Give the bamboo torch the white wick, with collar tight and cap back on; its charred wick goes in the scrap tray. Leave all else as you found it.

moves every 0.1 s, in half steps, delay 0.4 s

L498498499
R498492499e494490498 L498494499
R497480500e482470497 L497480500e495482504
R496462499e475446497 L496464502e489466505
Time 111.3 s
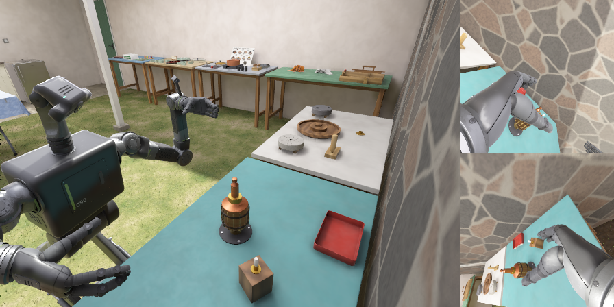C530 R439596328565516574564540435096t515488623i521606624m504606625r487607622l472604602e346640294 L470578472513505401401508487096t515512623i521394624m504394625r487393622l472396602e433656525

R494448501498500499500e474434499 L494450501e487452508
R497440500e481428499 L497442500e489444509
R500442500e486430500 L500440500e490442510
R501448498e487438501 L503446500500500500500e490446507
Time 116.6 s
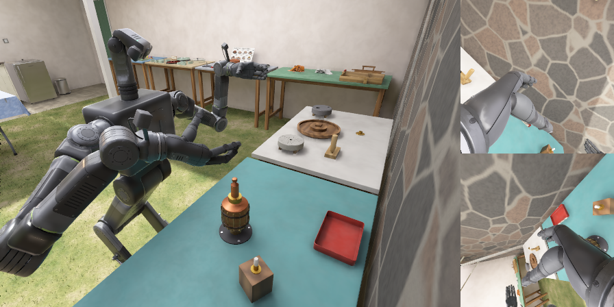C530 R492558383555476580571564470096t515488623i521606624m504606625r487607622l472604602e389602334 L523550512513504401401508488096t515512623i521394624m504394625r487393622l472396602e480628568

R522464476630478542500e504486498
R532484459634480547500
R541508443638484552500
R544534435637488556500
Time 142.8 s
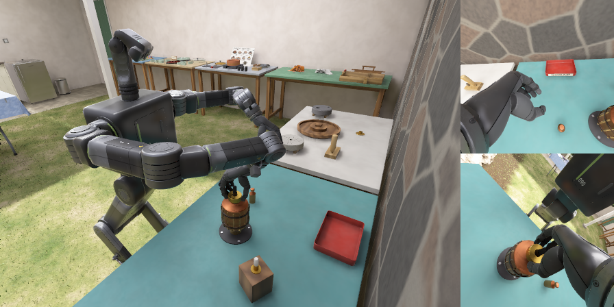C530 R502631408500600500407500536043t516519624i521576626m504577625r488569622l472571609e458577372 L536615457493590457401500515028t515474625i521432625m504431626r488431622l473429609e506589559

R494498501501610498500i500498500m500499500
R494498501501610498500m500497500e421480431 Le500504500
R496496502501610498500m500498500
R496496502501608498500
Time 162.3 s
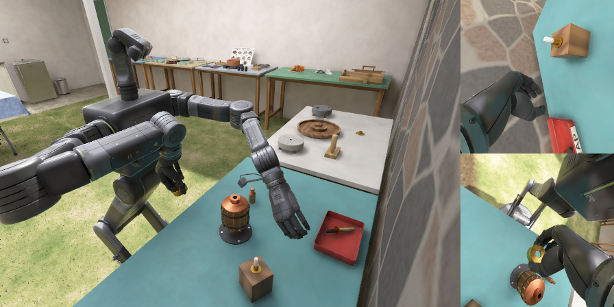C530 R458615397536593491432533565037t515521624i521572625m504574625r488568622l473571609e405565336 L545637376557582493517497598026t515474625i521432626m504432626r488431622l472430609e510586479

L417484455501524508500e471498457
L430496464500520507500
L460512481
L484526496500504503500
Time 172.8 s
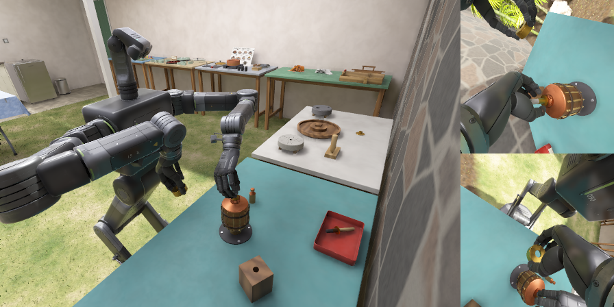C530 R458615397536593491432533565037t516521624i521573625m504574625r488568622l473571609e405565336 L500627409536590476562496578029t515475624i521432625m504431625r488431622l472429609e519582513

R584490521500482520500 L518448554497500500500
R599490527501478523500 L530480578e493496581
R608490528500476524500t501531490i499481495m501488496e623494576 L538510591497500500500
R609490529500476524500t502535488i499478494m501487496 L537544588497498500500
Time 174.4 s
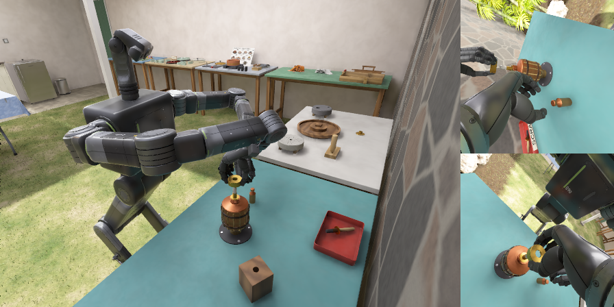C530 R502616408500600499407500537037t515522624i521572625m504574625r488568622l473571609e457568373 L517642450536589471561501579040t515481624i521426625m504425625r487425622l472423609e506592557

R496498499502500501500
hold
hold
hold
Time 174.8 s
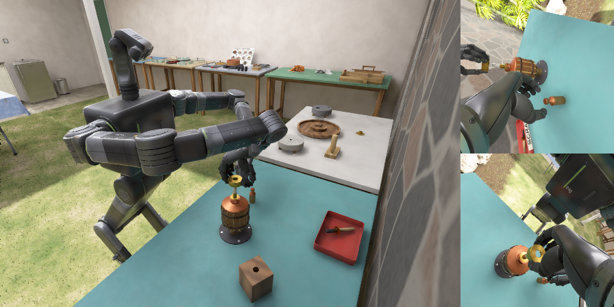C530 R502616408501600499407501537037t515522624i521572625m504574625r488568622l473571609e457568373 L518648451536589471561501579040t515481624i521426625m504425625r487425622l472423609e505594558

hold
R495498497 L497498498
L495498497
hold
R497498498
hold
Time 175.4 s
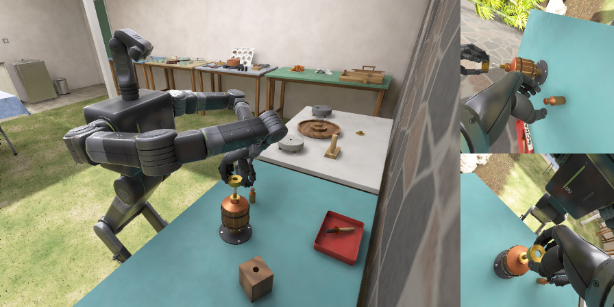C530 R502616408500600500407500537037t515522624i521572625m504574625r488568622l473571609e457568373 L518648451536589471561500579040t515481624i521426625m504425625r487425622l472423609e505594558

hold
R495506497
R495518494
R495532494
R498542496
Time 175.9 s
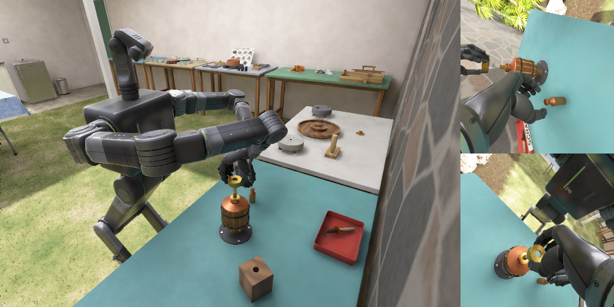C530 R502616407500600500407500537037t515522624i521572625m504574625r488568622l473571609e457568372 L518648451536589471562500579040t515481624i521426625m504425625r487425622l472423609e505594558

R497542498t501531490i499480495m501487496
R496536499t500526493i500483496m501489497
R496526499e503510500
R497518500t502526492e502504501 Le501492498
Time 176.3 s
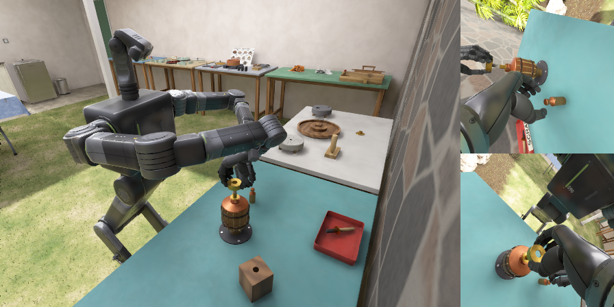C530 R501619407500600500407500537037t515522624i521572625m504574625r488568622l473571609e456570371 L518648451536589471561500579040t515481624i521426625m504425625r487425622l472423609e505594558

R499512502
R499508502
R497516500
R498512499
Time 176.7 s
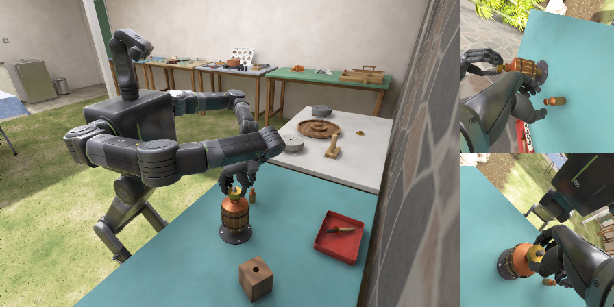C530 R501627407500600500407500537037t513521624i522572625m504575625r488568622l473571609e457574371 L518648451536589471561500579040t515481624i521426625m504425625r487425622l472423609e505595558

R498506499t504527492 L498496499
Rt505529491i498483495m500488496
Rt505533489i498481494m500487496
Rt506537486i498478493m500486495
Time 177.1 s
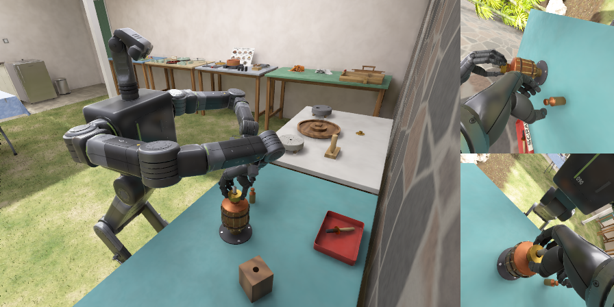C530 R501630407500600500407500537037t513521624i522572625m504575625r488568622l473571609e457576371 L518648451536589471561500579040t515481624i521426625m504425625r487425622l472423609e506593558

Rt505539485i498477493m501485495
R496502499500516500500
R496502499500544500500
R496502499500574500500e465502450
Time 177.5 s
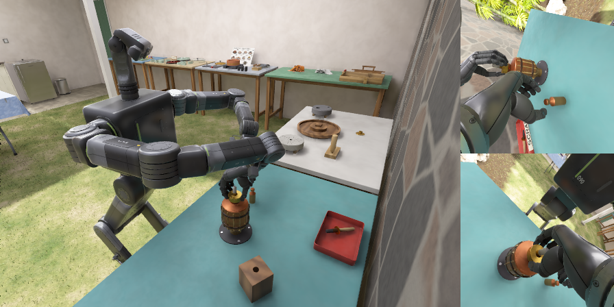C530 R501631407500600500407500537037t514521624i522572625m504575625r488568622l473571609e457576371 L518648451536589471561500579040t515481624i521426625m504425625r487425622l472423609e506593558

R494502501500596500500
R494502501500608500500e434494423
R494502501501614498500
R496502502501614498500e419482427 Le500498500
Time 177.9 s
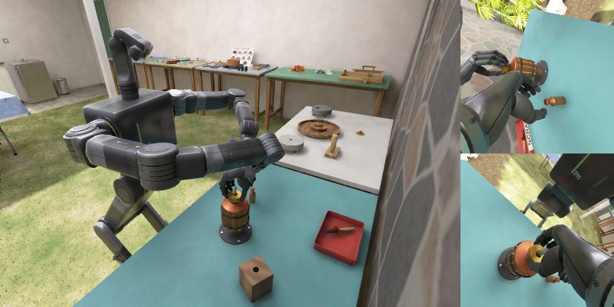C530 R501631407500600500412500548036t515522624i521572625m504575625r488568622l473571609e456577369 L518648451536589471561501579040t515481624i521426625m504425625r487425622l472423609e506593558

R497502500500612500500
R499502502500610500500
R499502502501604498500e437450467
R500502500501596498500
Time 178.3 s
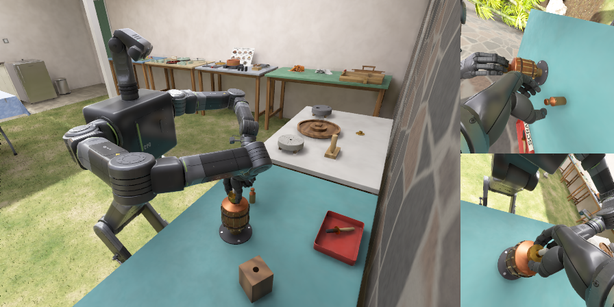C530 R501631408500600499464500593036t515522624i521572625m504575625r488568622l473571609e444576355 L518648451536588471561500579040t515481624i521426625m504425625r487425622l472423609e506593558

R498502499501582498500
R500502500501568498500e484416518
R500502500500562500500e502394546
R500502497500560500500e509398556
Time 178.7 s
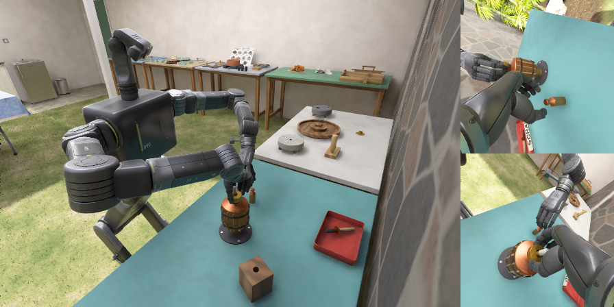C530 R500631408500600499537501593036t515522624i521573625m504575625r488568622l473571609e430569345 L518648451536589471561500579040t515481624i521426625m504425625r487425622l472423609e506594558

R500502497500554500500e509430546
R498502499499550502500e508474520
R500502497499550502500e507512497
R500502497500556500500e510540483
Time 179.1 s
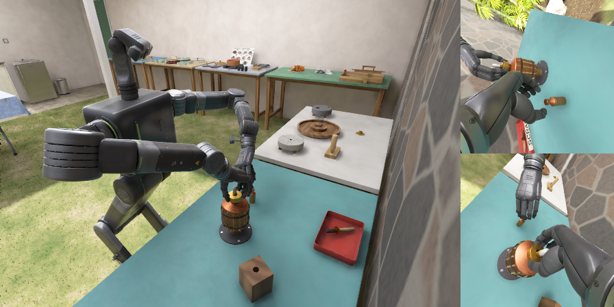C530 R501631409500600500573500568036t515522624i521573625m504575625r488568622l473571609e427552349 L518648451536589471561500579040t515481624i521426625m504425625r487425622l472423609e506593558

R500502497500576500500e524560483
R502502497500598500500
R502502497500608500500
R502502497498612499500e573492567
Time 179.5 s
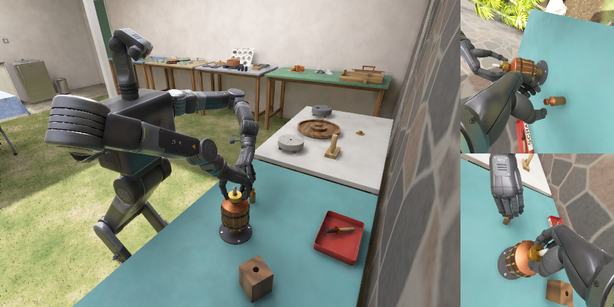C530 R501631409499600500594501533036t515522624i521573625m504575625r488568622l473571609e428544354 L518648451536589471561501579040t515481624i521426625m504425625r487425622l472423609e506593558

R501502496498612499500
R502502494498612499500e570500580
R500502493499612502500
R500502493499610502500e556514570
